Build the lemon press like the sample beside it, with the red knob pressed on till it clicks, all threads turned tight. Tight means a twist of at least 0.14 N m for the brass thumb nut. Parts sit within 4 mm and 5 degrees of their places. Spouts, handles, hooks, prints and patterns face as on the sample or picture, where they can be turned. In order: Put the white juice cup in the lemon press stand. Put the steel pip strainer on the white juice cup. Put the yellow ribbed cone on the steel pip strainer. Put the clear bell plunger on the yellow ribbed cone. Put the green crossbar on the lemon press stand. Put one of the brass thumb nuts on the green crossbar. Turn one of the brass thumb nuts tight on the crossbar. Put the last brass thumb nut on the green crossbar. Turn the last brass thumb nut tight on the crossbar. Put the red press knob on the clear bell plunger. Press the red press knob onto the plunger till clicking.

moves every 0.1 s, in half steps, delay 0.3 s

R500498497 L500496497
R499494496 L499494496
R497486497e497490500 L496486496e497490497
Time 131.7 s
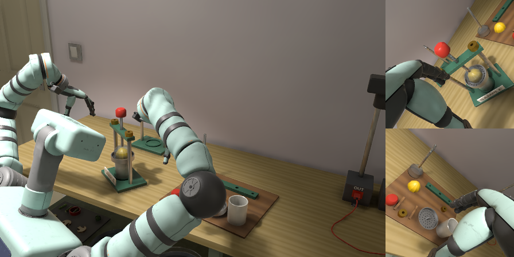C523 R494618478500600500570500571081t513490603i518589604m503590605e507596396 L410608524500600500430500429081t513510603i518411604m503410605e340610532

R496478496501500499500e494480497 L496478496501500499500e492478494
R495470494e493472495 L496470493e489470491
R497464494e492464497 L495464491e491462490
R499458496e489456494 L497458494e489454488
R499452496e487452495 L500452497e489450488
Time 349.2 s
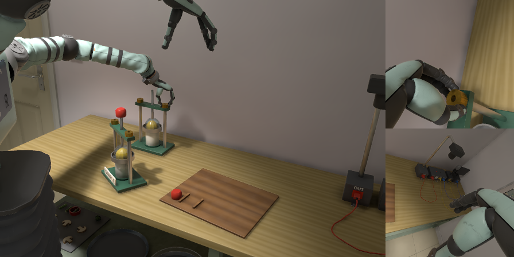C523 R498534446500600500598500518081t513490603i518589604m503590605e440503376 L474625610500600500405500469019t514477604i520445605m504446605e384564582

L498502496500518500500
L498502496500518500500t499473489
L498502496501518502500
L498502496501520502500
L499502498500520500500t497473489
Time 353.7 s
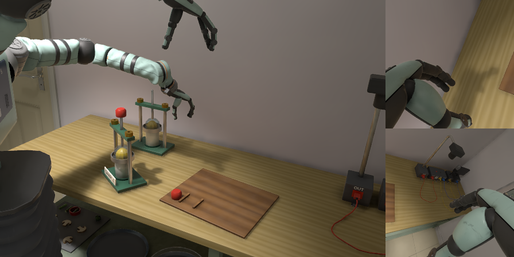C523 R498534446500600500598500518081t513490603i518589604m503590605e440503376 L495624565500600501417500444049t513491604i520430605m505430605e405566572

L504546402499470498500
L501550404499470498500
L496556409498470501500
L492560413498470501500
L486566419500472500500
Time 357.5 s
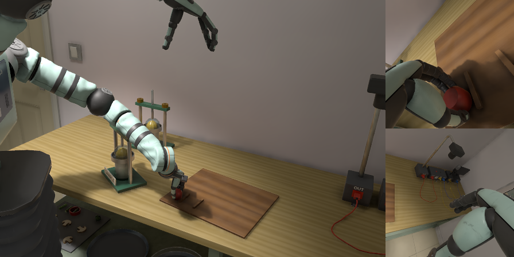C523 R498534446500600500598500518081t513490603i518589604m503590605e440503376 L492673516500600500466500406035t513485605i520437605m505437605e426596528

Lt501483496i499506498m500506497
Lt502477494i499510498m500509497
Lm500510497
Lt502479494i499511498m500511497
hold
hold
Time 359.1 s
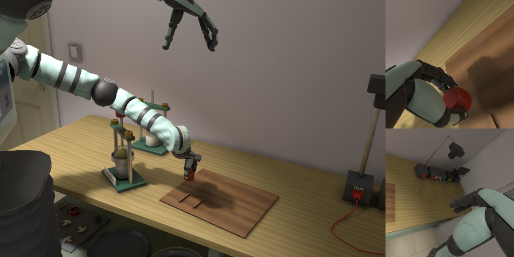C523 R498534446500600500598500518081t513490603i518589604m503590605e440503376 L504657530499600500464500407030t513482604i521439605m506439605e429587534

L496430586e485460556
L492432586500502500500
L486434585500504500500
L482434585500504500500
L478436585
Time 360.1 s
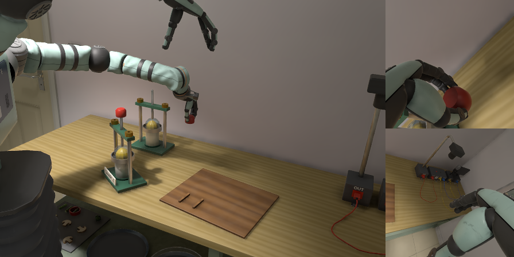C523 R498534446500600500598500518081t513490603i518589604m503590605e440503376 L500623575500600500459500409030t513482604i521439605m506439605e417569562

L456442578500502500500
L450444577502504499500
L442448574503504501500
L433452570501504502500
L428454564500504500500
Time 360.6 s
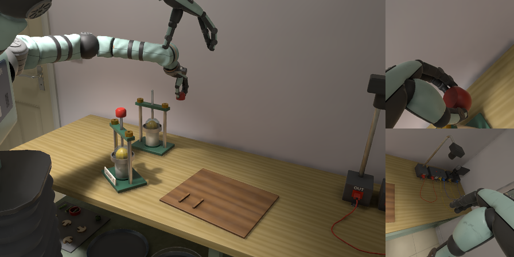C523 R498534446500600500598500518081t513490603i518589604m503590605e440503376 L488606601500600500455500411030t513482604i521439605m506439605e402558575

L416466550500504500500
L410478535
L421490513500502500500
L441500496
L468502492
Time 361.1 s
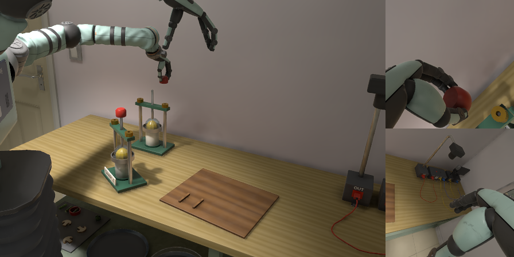C523 R498534446500600500598500518081t513490603i518589604m503590605e440503376 L467597617500600500452500412030t513482604i521439605m506439605e382550582

hold
hold
hold
hold
hold
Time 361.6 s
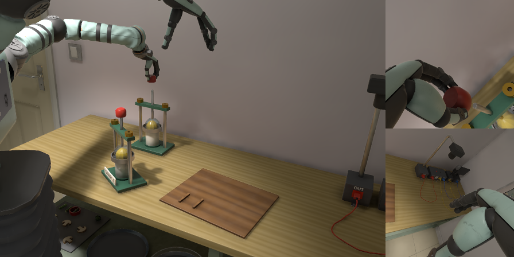C523 R498534446500600500598500518081t513490603i518589604m503590605e440503376 L459598617500600500451500413030t513482604i521439605m506439605e374547583

L494494497t503479494i498512497
L495494496
hold
hold
hold
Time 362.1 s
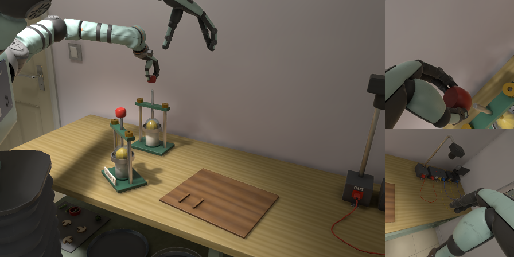C523 R498534446500600500598500518081t513490603i518589604m503590605e440503376 L459598617500600500451500413030t514482604i520439605m506439605e374547584

hold
L500516496
L502536495503502501500
L501544497
L499540498
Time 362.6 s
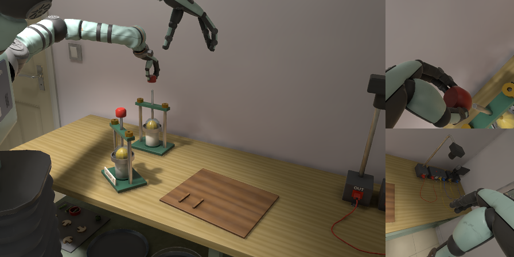C523 R498534446500600500598500518081t513490603i518589604m503590605e440503376 L460600617500600500451500413030t514482604i520439605m506439605e374548584

L498530496
L498516496
L498506496
hold
hold
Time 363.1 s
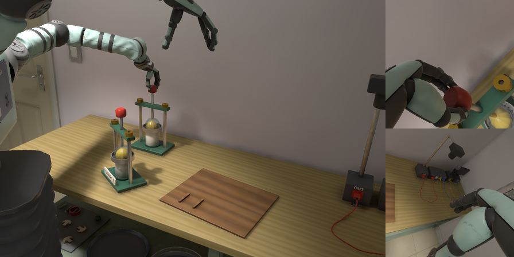C523 R498534446500600500598500518081t513490603i518589604m503590605e440503376 L460610617500600501451501413030t514482604i520439605m506439605e375552584

hold
hold
hold
Lt501479494
L499498498
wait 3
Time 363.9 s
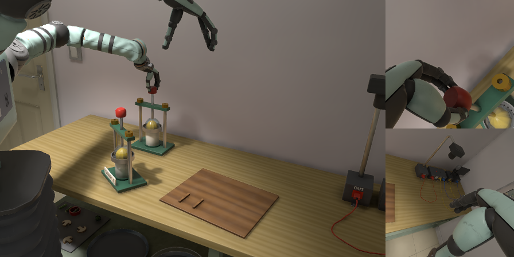C523 R498534446500600500598500518081t513490603i518589604m503590605e440503376 L460610617500600501451501413030t514482604i520439605m506439605e376552584

L499500498t502469489i498516495m499516495
L499502498t503463485i498520494m499519493
L498504496t504462483i497521493m499520492
L498506496t504461483
L499508498
L499510498
L497512499
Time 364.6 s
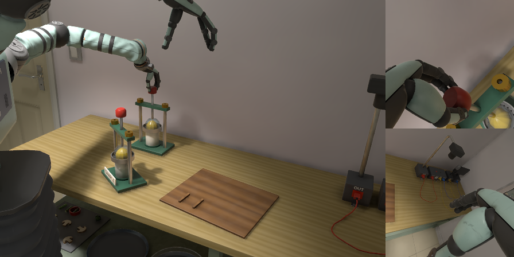C523 R498534446500600500598500518081t513490603i518589604m503590605e440503376 L460610616500600501451501413029t513482604i520440605m505440605e376552584

L497514499
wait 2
L497516499
L497518499
L497520499
L497522499
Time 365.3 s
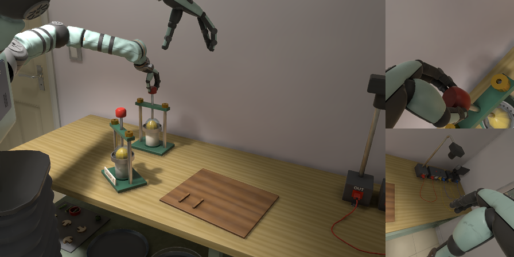C523 R498534446500600500598500518081t513490603i518589604m503590605e441503377 L460611616500600502451501413029t513482604i519440605m505440605e376553584

L498524501
L498524501
L497524499
hold
hold
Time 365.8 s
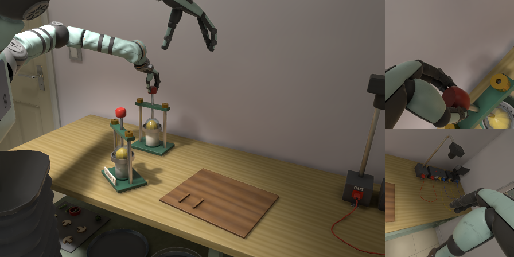C523 R498534445500600500598500518081t513490603i518589604m503590605e441503377 L460611616500600502451502413029t514482604i519441605m505440604e376553584

L498526501
L498528501
L497526499
L497526499
hold
hold
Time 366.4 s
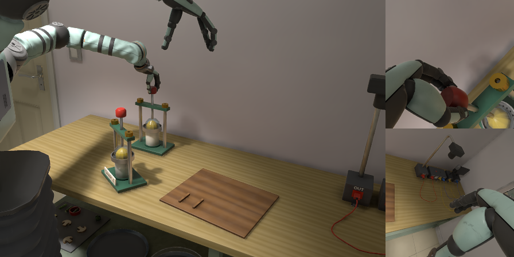C523 R498534445500600500598500518081t513490603i518589604m503590605e441503377 L460612616500600502451502413029t514482604i519441605m505440604e376554584

hold
L496516502t501479494i499510498m500510497
L496510502496502500500t500501500i500501500m500501500
L496506502i500499500m500499500
L496502500498500501500t500501500i500499500m500499500
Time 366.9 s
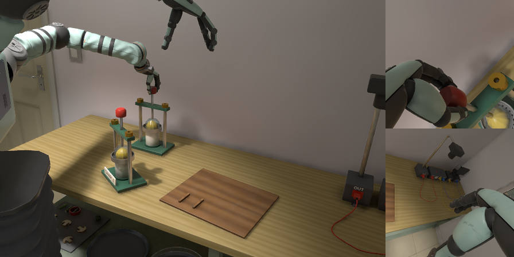C523 R498534445500600500598500518081t513490603i518589604m503590605e441503377 L460612616500600502451502413029t515482604i519441605m505440604e376554584

L496494497t500501500i500498500m500498500
Lt500501500i500497500m500498500
L495492496t499509499i500491500m500492500
L498492496t498507500
L498492496t498504500i501495501m500496501
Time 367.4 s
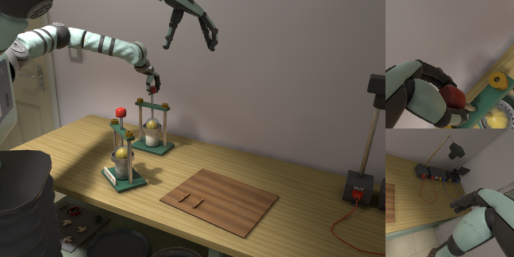C523 R498534447500600500598500518081t513490603i518589604m503590605e440503376 L460613617500600500450500413035t515485605i519438605m505437604e376553584

L499492498i501499500
L500480500
L499464498t500499500i500501500
L498458496
L496462497
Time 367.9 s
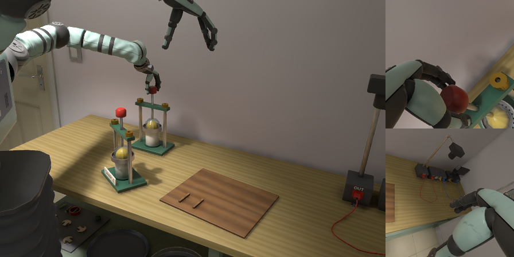C523 R498534446500600500598500518081t513490603i518589604m503590605e440503376 L460611617500600500450500413047t513491604i520431605m505431605e376552584

L498476496
hold
L499496498
hold
Lt500497500i500503500m501503500
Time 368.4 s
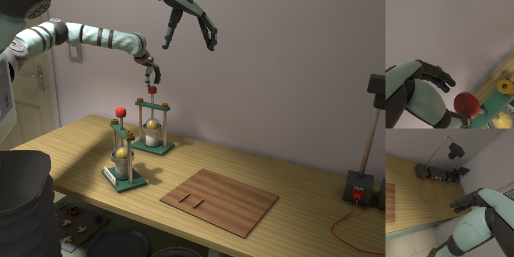C523 R498534446500600500598500518081t513490603i518589604m503590605e440503376 L460604617500600500450500413046t513490604i520432605m505431606e375550584

Lt500495500i500505500m501505500
Lt500495500i500505500m500505500
Lt500495500i500505500m500505500
Lt500496500i500505500m500505500
Lt500496500i500505500m500506500
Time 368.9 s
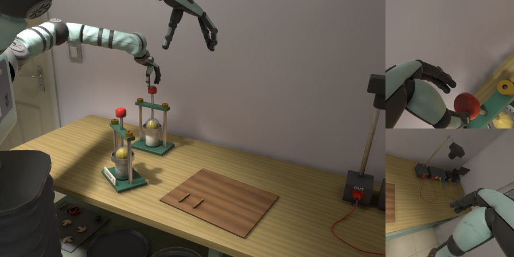C523 R498534446500600500598500518081t513490603i518589604m503590605e440503376 L460604617500600500450500413040t513487604i520435605m506435606e375550584

Lt500496500i500505500m500506500
Lt500496500i500505500m500506500
Lt500496500i500505500m500506500
Lt499496500i500505500m500506500
Lt499496500i500505500m500506500
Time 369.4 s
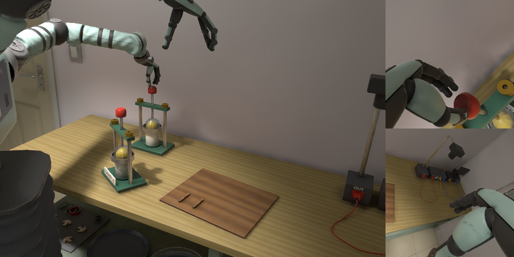C523 R498534446500600500598500518081t513490603i518589604m503590605e440503376 L460604617500600500450500413025t513481604i520443605m505444606e375550584

Lt500495500i500506500m500506500
Lt500495500i500506500m500506500
Lt500495500i500506500m500506500
Lt500495500i500506500m500506500
Lt500495500i500505500
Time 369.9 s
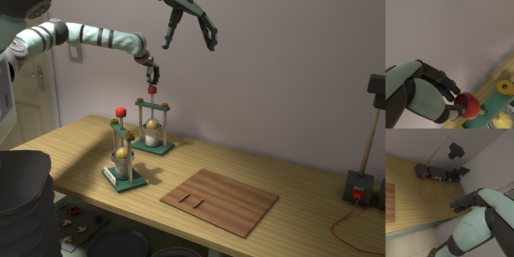C523 R498534446500600500598500518081t513490603i518589604m503590605e440503376 L460604617500600500450500413012t513475605i520450606m505452606e375550584

Lt500495500m500502499
Lt500495500
Lt500495500
Lt500497499i499502499m500501499
Lt501491497i498505498m499504498
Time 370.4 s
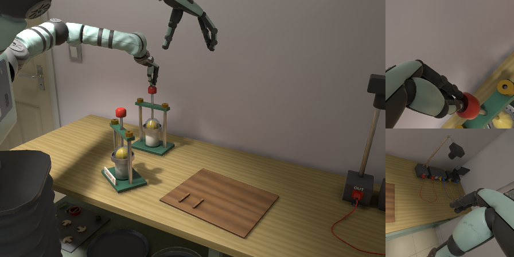C523 R498534446500600500598500518081t513490603i518589604m503590605e440503376 L460604617500600500450500413000t513468605i520457606m506459605e375550584

Lt501489495i498506497m499506497
L496498497t500497499i500502500m500502500
L497502499m500501500
L497504499
L496504497
L496504497t501494498i499503499m500502499
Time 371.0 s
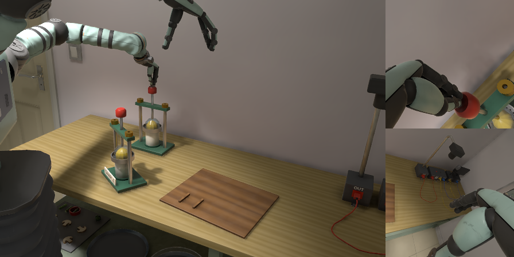C523 R498534446500600500598500518081t513490603i518589604m503590605e440503376 L460605617500600500450500413000t513465604i520458605m505459605e375550584

L497508499t502487494i498507497m499506496
L497510499t502480490i497510495m499509494
L496512500t502481491
L496514500
L497516499i496505498
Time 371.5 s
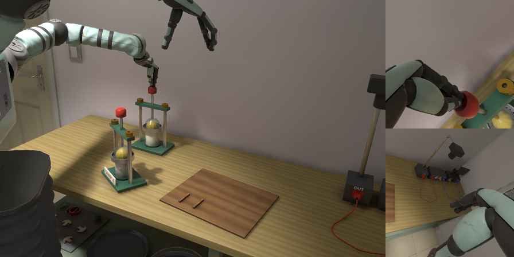C523 R498534446500600500598500518081t513490603i518589604m503590605e440503376 L460605617501600500450501413000t513463603i521461604m504460604e375551584

L496518502
L496522502
L495524503i498506497
L496526505
hold
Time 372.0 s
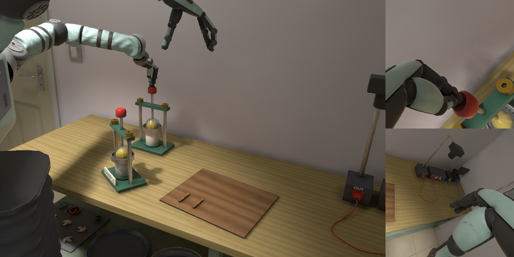C523 R498534445500600500598500518081t513490603i518589604m503590605e440503377 L460606617501600500450501413000t512460602i518463604m504461603e375551584

hold
L496528505
L496530505
L497532506
L497534506
hold
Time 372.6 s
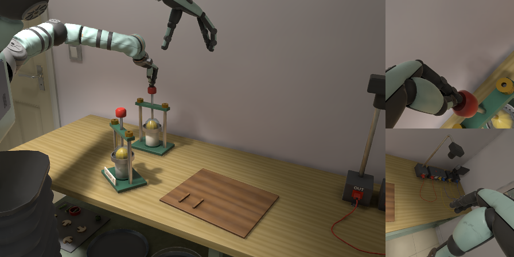C523 R498534445500600500598500518081t513490603i518589604m503590605e441503377 L460606617501600501450501413000t511460602i518463604m504461603e375551584

hold
L498520505t504486493i499505497m500507496
L500508504t502500501i502493503m501495502
L499498503t501529505i504467505m502469505
L499486498t500544503i503456503m503453502
L494470494t500547500i501453499m501457501
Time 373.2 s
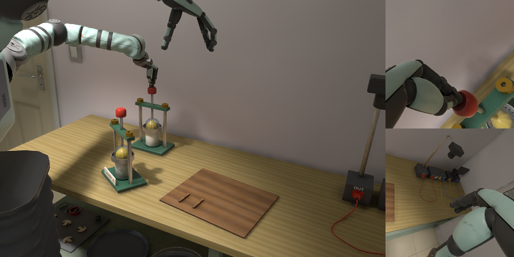C523 R498534445500600500598500518081t513490603i518589604m503590605e441503377 L460606617501600501450501413000t511460602i518463604m504461603e375551584

L488452486t501529496i499471495m499472496
L469450467i499488497m498490498
L451458447m499497499
L439462437
L435468435t500501500
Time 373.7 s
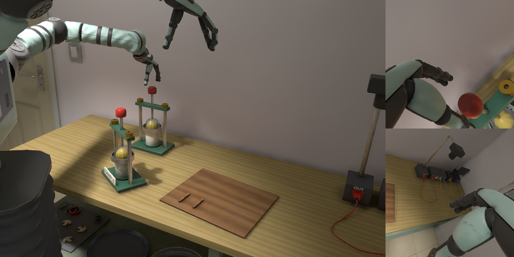C523 R498534447500600500598500518081t513490603i518589604m503590605e440503376 L459600617500600500450500413079t512505605i520414605m506413606e373548584

L446476447
L462484464
L481492481
L493496492
hold
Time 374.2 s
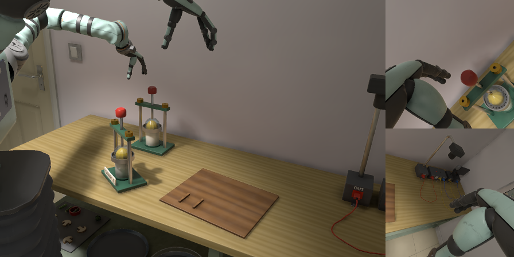C523 R498534446500600500598500518081t513490603i518589604m503590605e440503376 L444591601501600501450501413081t513511603i520411604m505410605e357536581

hold
hold
hold
hold
hold
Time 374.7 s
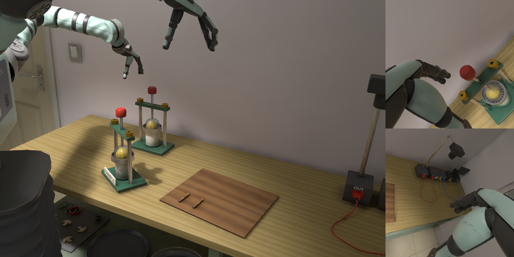C523 R498534446500600500598500518081t513490603i518589604m503590605e440503376 L443591599500600500450500413081t513510603i520411604m505410605e356535581

hold
hold
hold
L498496496
hold
